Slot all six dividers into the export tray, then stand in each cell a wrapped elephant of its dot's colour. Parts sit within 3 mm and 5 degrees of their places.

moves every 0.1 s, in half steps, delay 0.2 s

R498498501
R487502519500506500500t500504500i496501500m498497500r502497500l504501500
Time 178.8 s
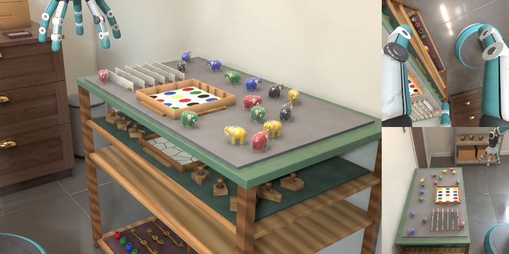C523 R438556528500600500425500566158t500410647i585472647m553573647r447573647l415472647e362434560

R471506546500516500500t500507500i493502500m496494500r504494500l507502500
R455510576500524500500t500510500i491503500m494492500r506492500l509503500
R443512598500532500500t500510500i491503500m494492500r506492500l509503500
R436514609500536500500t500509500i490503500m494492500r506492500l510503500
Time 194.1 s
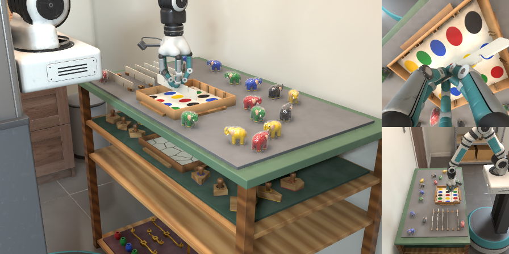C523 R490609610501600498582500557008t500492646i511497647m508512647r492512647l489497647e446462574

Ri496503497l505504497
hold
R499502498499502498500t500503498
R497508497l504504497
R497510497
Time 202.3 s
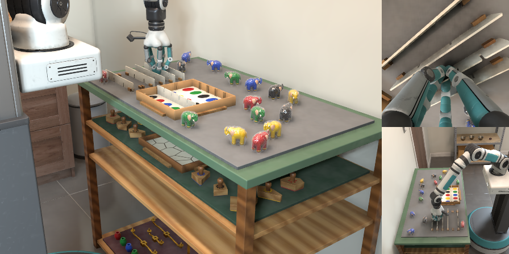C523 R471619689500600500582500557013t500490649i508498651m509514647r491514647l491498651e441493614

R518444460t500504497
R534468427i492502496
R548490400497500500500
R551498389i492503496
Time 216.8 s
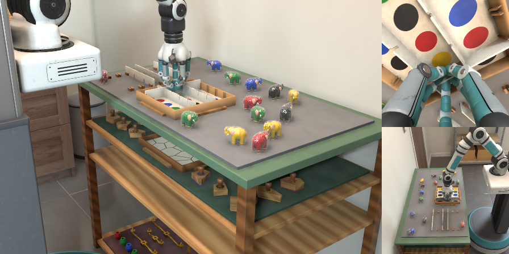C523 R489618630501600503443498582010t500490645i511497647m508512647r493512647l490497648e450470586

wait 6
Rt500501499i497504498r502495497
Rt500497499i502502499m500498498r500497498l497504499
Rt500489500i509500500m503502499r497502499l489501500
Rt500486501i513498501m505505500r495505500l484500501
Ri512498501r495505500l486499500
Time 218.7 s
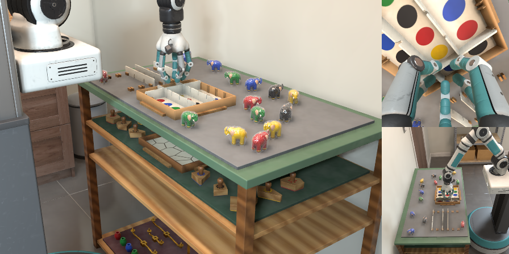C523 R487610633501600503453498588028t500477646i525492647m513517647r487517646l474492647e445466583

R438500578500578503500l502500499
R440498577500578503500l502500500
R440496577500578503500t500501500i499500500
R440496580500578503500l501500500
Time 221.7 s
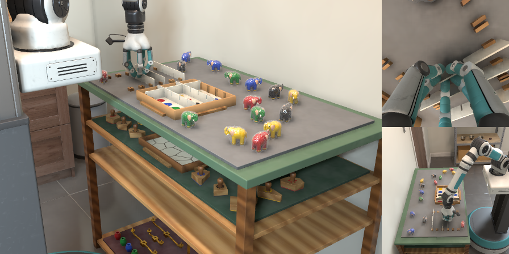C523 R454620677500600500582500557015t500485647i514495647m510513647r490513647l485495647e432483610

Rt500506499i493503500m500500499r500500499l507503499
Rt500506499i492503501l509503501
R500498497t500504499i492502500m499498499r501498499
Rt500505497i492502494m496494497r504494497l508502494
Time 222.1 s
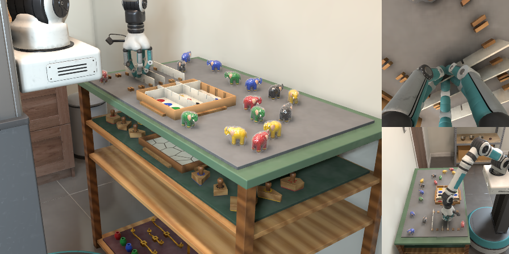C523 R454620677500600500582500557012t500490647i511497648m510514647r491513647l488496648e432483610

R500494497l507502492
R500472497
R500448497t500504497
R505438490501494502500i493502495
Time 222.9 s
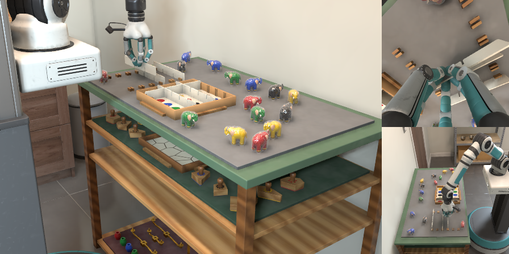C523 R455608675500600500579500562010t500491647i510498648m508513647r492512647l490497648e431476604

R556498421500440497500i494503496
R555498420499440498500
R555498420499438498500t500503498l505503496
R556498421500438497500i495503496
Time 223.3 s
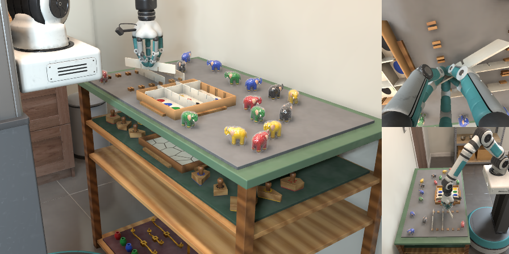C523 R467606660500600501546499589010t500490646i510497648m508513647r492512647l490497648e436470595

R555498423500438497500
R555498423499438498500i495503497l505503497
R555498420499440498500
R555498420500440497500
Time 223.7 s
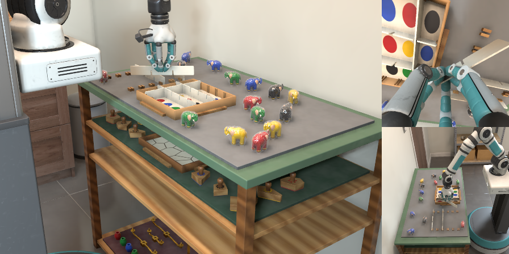C523 R479606643501600502501498600010t500490646i510497647m508513647r492512647l490497647e441466586

R553500424499440496500
R544510438497450497500
R530518455499466498500t500502498i495504497
R514512477499482498500
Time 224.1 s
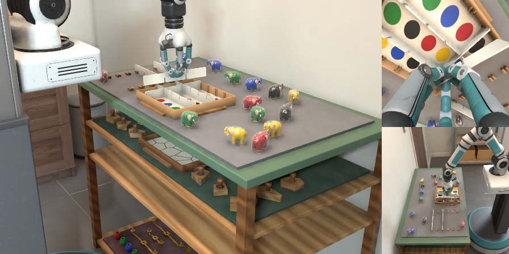C523 R491606626502600502457499590010t500490646i510497647m508513647r492512647l490497647e445464579

R503502492i496504497
Rl504503497
hold
hold
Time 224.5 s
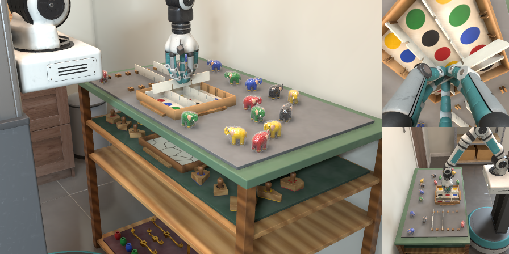C523 R496609620502600501443500582010t500490645i510498647m508513647r492512647l490497647e448465577

hold
R500498497
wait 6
R500504497503498503500
R502510499504498505500
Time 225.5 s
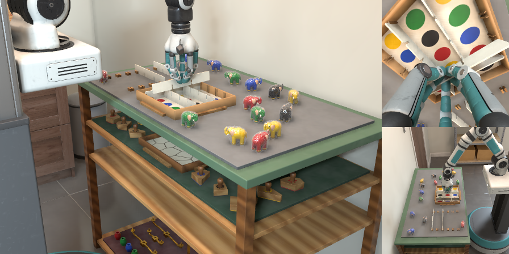C523 R495609620502600501443500582010t500490645i510498647m508513647r492512647l490497647e448465578

R502514499i497504497l504504497
R499512498501500502500
R499510498
R500508497t500502499
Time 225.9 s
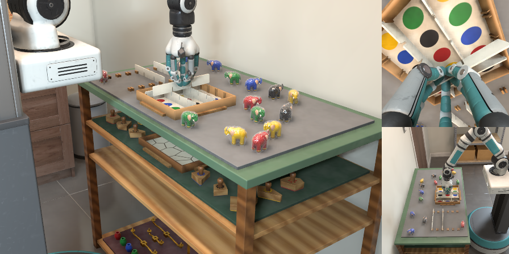C523 R496611620500600503442498582010t500490645i510498647m508513647r492512647l490497647e450466578

R499504496
R498500494
R496498495
R497500497
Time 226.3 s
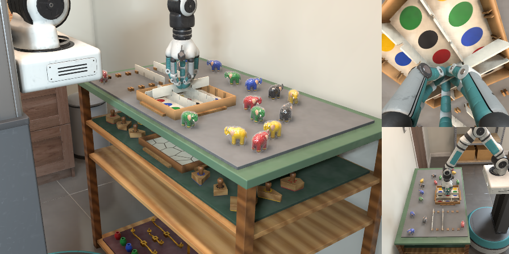C523 R495613620499600503442497582010t500490645i510498647m508513647r492513647l490497647e451467579

R499502498498500501500l503504498
R500504497498500504500
R502508499
R502510499498500501500
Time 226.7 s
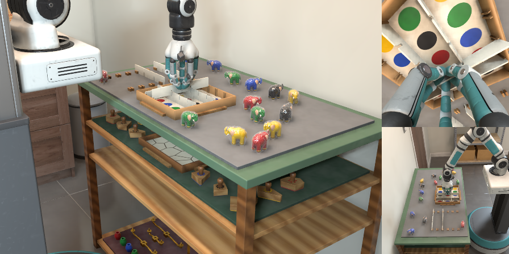C523 R495614620499600502442497582010t500490645i510498647m508513647r492513647l490497647e451467579

R500514497498500501500
R500516497
R502514499i497505498
R499512498
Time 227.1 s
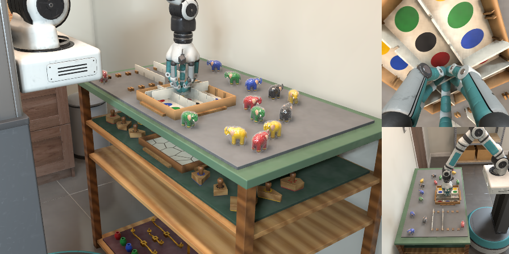C523 R495616620497600501442497582010t500490645i510498647m508513647r492513647l490497647e453469581

R499508498
hold
Rt500501499
hold
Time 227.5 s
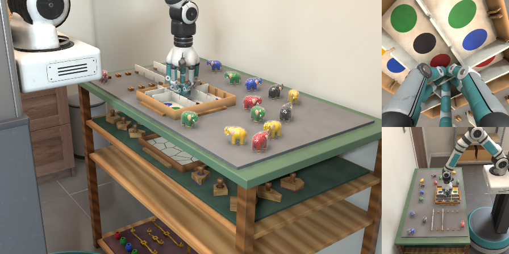C523 R495619620497600501442497582010t500490645i510498647m508513647r493513647l490497647e455471582

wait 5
Ri497504498
Rt500498499i501503498m499497498r501497498l499503498
Rt500491500i508501500m502501499r497501499l492500500
Rt500487501i514499501m504504500r495504500l487499501
Ri513498501m505504500r495505500l487498501
Ri511497501m505504501r495504501l487497502
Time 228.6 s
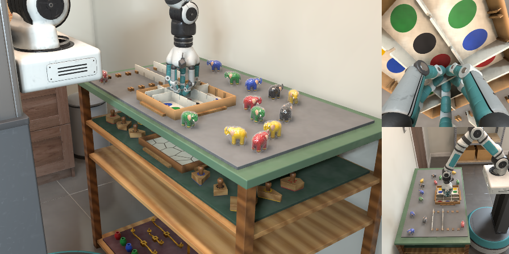C523 R495619620497600501442497582013t500487644i511497646m508513646r492513646l489497646e455471582

R500494497i511496502m502502501r498502501l486496503
R499468498t500500501i511495503m500501500l486496504
R497440505500504500500l488496504
R479444540500530500500t500501500i501499501l498499501
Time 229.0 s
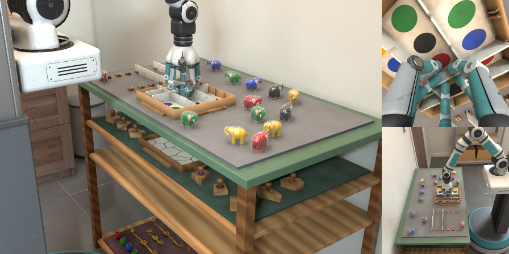C523 R495618620497600501442497582029t500476646i521495646m513518647r487518647l480495645e455471582

R457470578498558501500t500501500i497501500l503501500
R447490600497572500500t500501500i496501499l505501499
R445496601497574500500t500501500l504501499
R445496601500576500500t500501500i497500499l503500499
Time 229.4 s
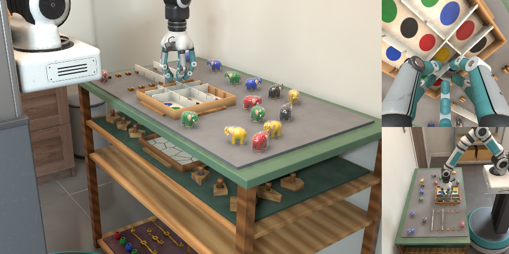C523 R491609629498600501462498592028t500477646i525493647m512518646r487518647l475493648e448467582

R445498601500576500500i498500500
R445498604500578500500
R444498603500578500500
R444498603500578500500
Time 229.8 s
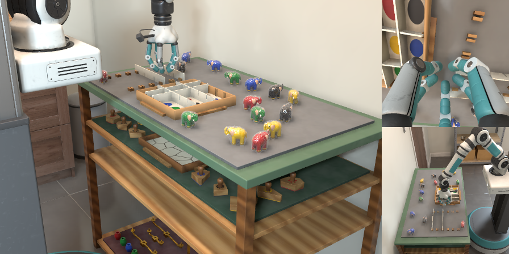C523 R477608655499600500525500597027t500478647i521493646m512518646r487518647l479493646e442471593

R445500601502576499500
R457514581502560499500
R471530552501540502500
R487526525501522502500
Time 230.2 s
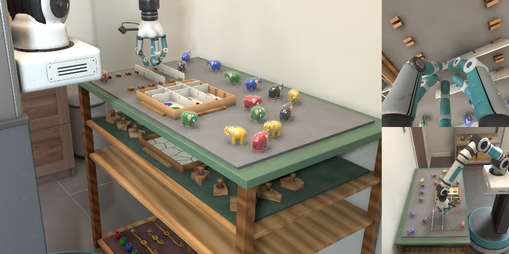C523 R465609678500600500573500568027t500478647i521493647m512518646r487518647l479493646e437479605

hold
hold
R500496497
hold
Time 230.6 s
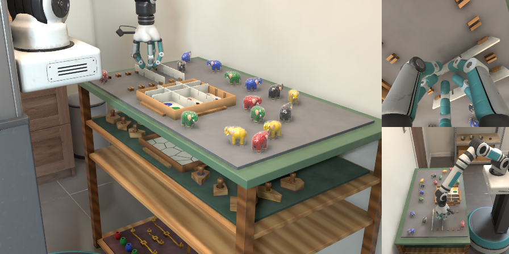C523 R463613683500600500582501557027t500478647i521493647m512518646r487518647l479493646e436484610

R499508498
R500520497
R500524497
R500522497
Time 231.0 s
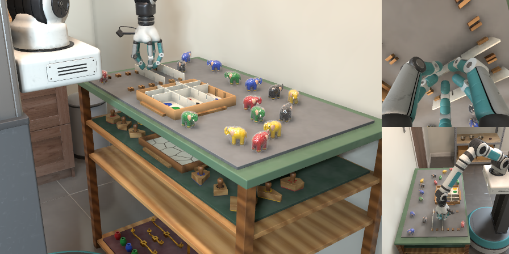C523 R462614683500600500582500557027t500478647i521493647m512518646r487518647l479493646e436485610

R499514496
R500506497
hold
hold
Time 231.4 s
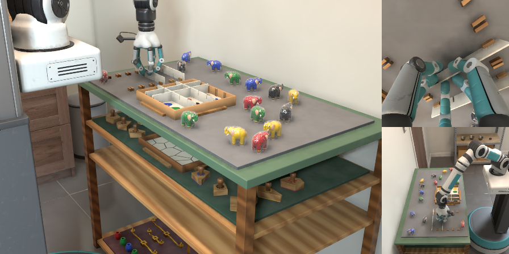C523 R462619683500600500582501557027t500478647i521493647m512518646r487518647l479493646e437487612

R499498498t500501500i499500500m500499500r501498499
Rt500504500i496502500m498497500r504496499l504501500
Rt500505500i495502500m498496500r504495500
R500498497t500505500i495502500m497496500r503496500l504501500
Rt500505500i495502500m497496500r503496500l505502500
Rt500505500i495502500m497496500r503495500l505502500
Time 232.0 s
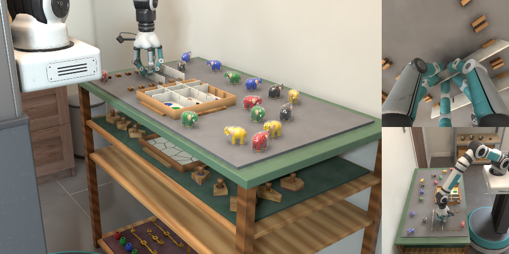C523 R462620683500600500582500557021t500481647i518494647m511516647r489515647l481494647e437488612

Rt500505500i494502500m497496500r503495500l505502500
Rt500505500i494502499m500499500r500500499l506502500
Rt500505500i493503499m500500499l506502499
Rt500506500i491503501l507503499
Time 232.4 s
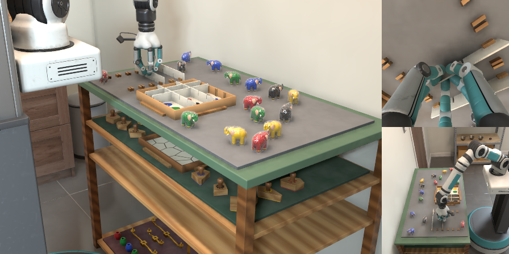C523 R463620683500600500582500557012t500487647i514495648m509512647r492512648l485495647e437488612

Rt500506499i491503500l508503500
Rl509503501
R500496497t500505497i490503495m498495498r502495498l508502497
R500478497t500506496i489503494m497494497r503494497l508502493
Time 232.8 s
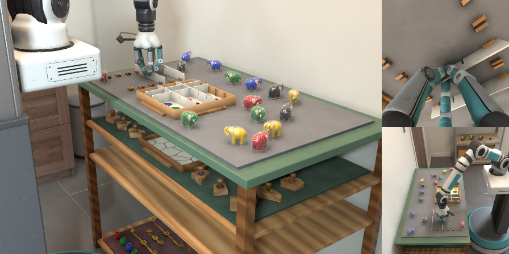C523 R463620683500600500582500557012t500491648i510497651m509514647r491514647l489497649e437488612

R500452497
R505436490502496499500
R510438478502488499500t500504497i491503494l507502495
R525458449500470500500
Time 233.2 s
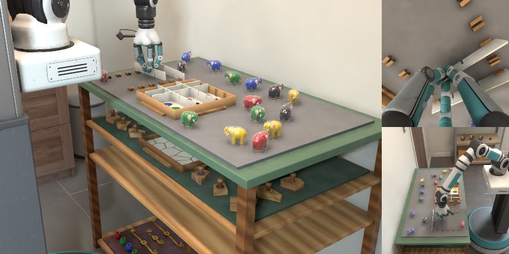C523 R463615683500600500582500558010t500492647i509498651m508513647r492513647l490498649e436485611

R542480418500452500500i491503495l507502496
R552494401499442498500l506502496
R553498400499438498500i491503496
R552498401499438498500
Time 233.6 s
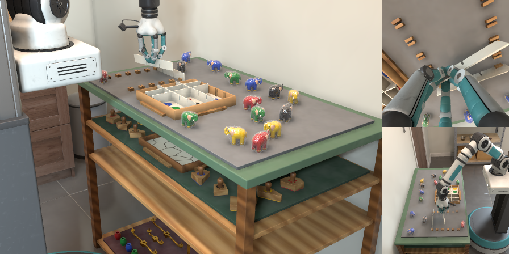C523 R467606675500600501571500570009t500492647i509498650m508513646r492513646l489497648e437476602

R552498401500440497500i492504496
R552498401500438497500i492504495
R552498398499438498500t500504497
R553498400499438498500
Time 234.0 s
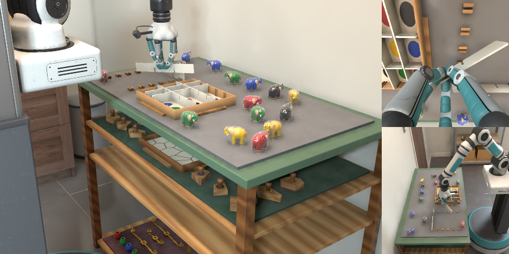C523 R479606654501600501532499595009t500492647i509498650m508513646r492512646l489497648e441469591

R552498401499438498500t500503498
R552500401497438497500t500503498i493504496l505503496
R553500403499440496500
R543506419500450497500
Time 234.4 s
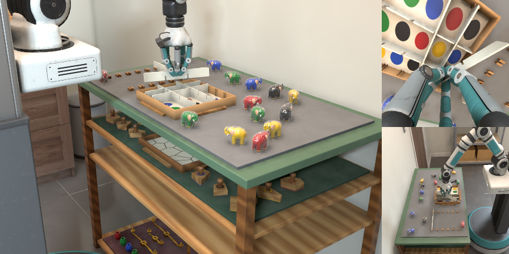C523 R490606632501600502486498599009t500492646i509498650m508513646r492512646l489497648e446465581

R529516440499462498500l505503497
R516514467499478498500
R505506488t500503498
hold
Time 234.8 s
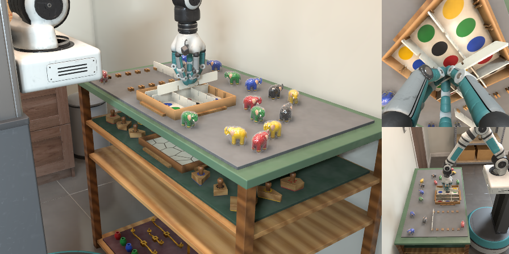C523 R501608612502600502446499584010t500491646i509498650m508513646r492512646l489497647e450464574

R499498498i494505496
hold
R497498500489498499500
R496500501479496500500
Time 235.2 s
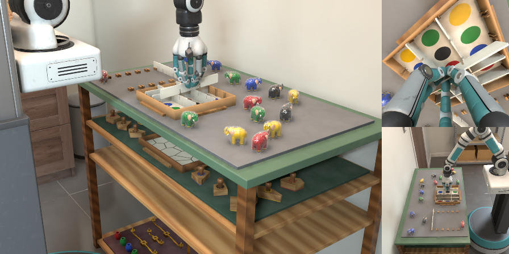C523 R502609611502600502443500582010t500491646i509498650m508513646r492512646l489497647e451465573

R498504501483498499500
R500504500
R500506497l504503497
R499510496500500500500t500502498
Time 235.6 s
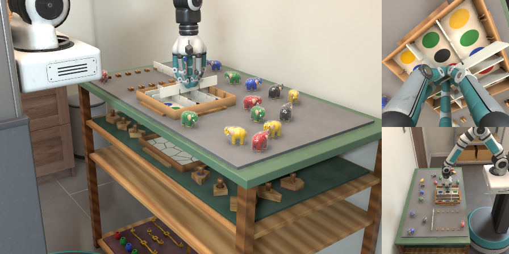C523 R502609611502600492442508581010t500491646i509498650m508513646r492512646l489497647e452466577

R500510497
R499508498
R497504497i495505497
R496502495
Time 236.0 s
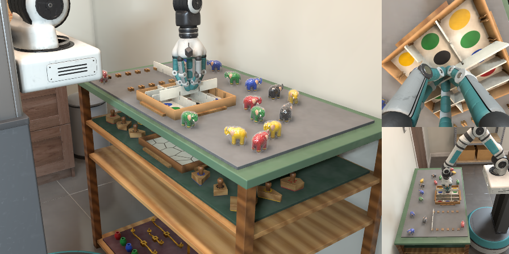C523 R502612611503600491442509581010t500491645i509498650m508513646r492512646l489497647e453468578

hold
R499500496
R499502496498500501500
R499504498
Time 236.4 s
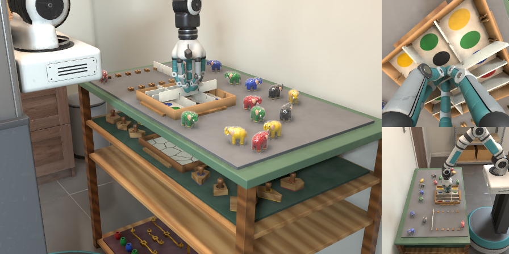C523 R501613611503600491442509581010t500491645i510498650m508513646r492512646l489497647e453468578

R500508500500500503500l504504497
R502510499500500503500
R500512497498500501500
R500514497
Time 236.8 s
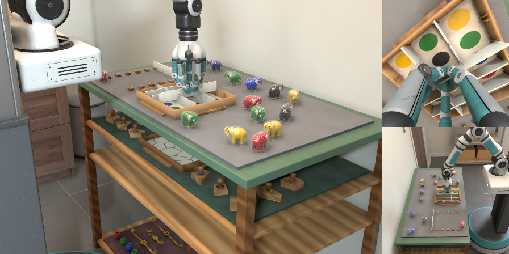C523 R501613611502599490441509581010t500491645i509498650m508513646r492512646l489497647e454469579

R500516497
R500514497i495506497
R500508500
hold
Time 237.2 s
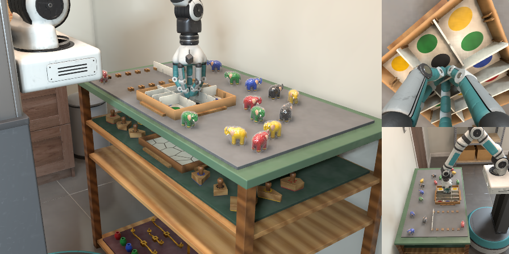C523 R501617611501599489441509580010t500491645i509498650m508513646r492512646l489497647e456471581

hold
R500500497
hold
hold
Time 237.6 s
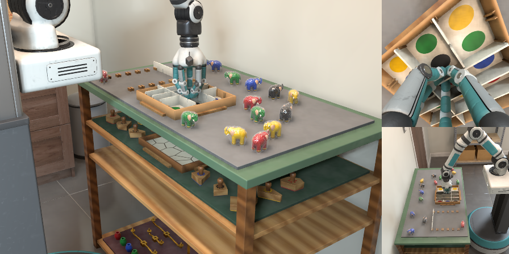C523 R501618611501599489441509580010t500491645i509498650m508513646r492512646l489497647e457472581

hold
Rt500502498
hold
Rt500500499i498505497m499496498r502497498l502503498
Rt500493500i506502498m502500499r499500499l495501499
Rt500487501i514500499m504504500r496504500l489499500
Rt500486501i515499499m505504501r495505501l487498501
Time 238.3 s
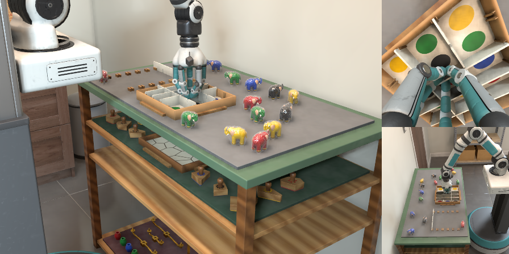C523 R501619611501599489441509580011t500490645i510498649m508513646r492513646l489497647e457472581

Rt500491501i513498499m505504501l488498501
Rt500497500i508496498m502502500l489496502
R500478500i507495499l489496503
R498444504500502500500t500501501i505495501l489496504
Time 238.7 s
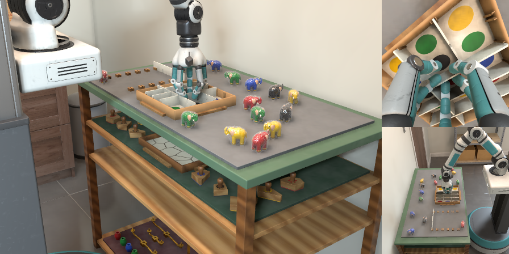C523 R501618611501599489441509581028t500476646i520497646m513517647r488517647l484496644e457472581

R489440533502520499500i500499502l497499502
R478464578505544496500i497501501l502501500
R472486610505558496500t500501500l504501499
R468496618505564496500t500501500i497501500
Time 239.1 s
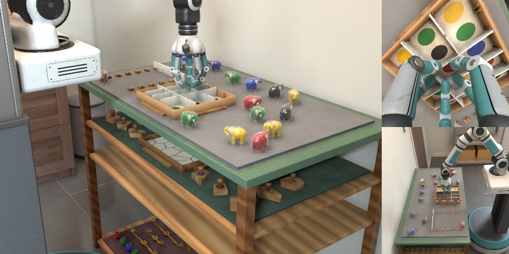C523 R500610614501599490447509584028t500476646i525492646m513517646r487518647l474492648e452468579

R470498617505566496500
R468498616507566496500
R470498614507564496500t500501500i499500500l502500500
R470498614506564498500
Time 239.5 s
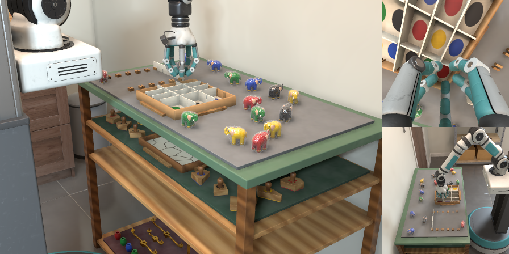C523 R493608643500600493497507600028t500478646i522494647m513518646r487518647l478493647e449472590

R468498616506566498500l501500500
R468498616506566498500
R468498616507564499500
R470498614507564499500
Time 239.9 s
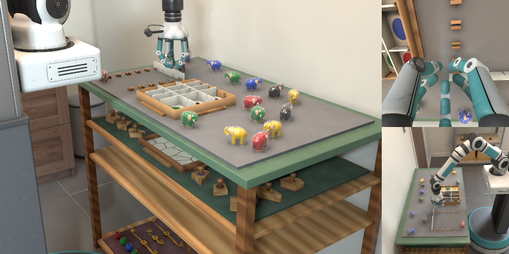C523 R487608666500600496539504592027t500478646i521494647m513518646r487518647l479493647e446480601

R474510595506554500500
R482528564504538499500
R492528534503522500500
hold
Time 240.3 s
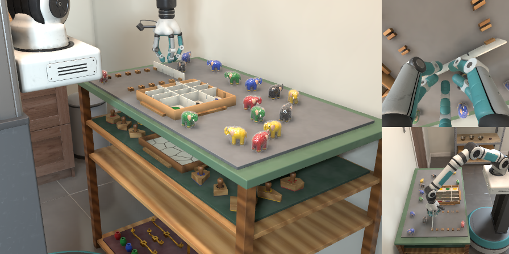C523 R481609690500600499576501565027t500478646i521494647m513518646r487518647l479493647e444492613

hold
R499496496
hold
hold
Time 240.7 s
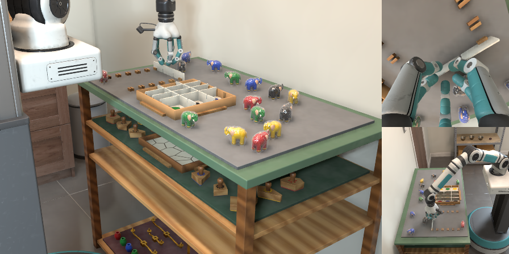C523 R480613695500600500582500557027t500478646i521494647m513518646r487518647l479493647e444497616

R500510497
R502522499
R502526499
R500522497
R499514496
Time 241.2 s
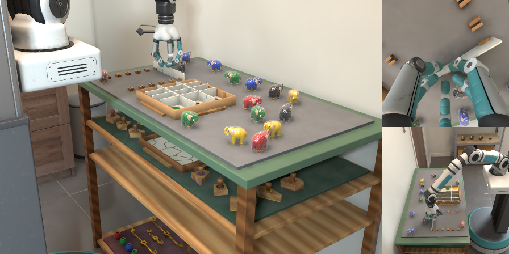C523 R480616695500600500582500557027t500478646i521494647m513518646r487518647l479493647e444499616

R499506496
hold
hold
R499498498t500501500i497500499m500499500r502498499l502501500
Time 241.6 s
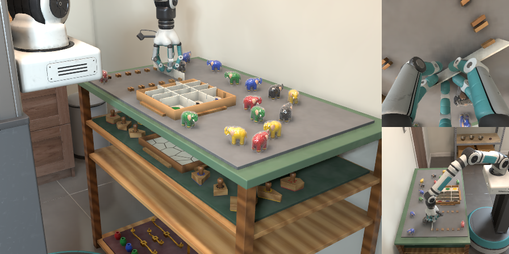C523 R480620695500600500582500557027t500478646i521494647m513518646r487518647l479493647e445501617

Rt500505500i494501499m498497500r503495499l505502500
Rr503495500
Rt500505500i496501500m497497500r503496500l505501500
R500498497t500505500i496501500m497497500r503496500l505501500
Rt500505500i496501500m497496500r503496500l505502500
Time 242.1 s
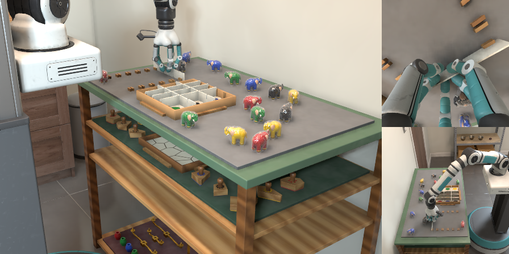C523 R480620695500600500582500557019t500483647i516495646m511515646r490514647l483495647e445501617

Rt500505500i496502500r500499500l506502500
Rt500505500i495502500m497496500l506502499
Rt500505500i495502500m500499500l507503499
Rt500506499i494502499r500500499l509503500
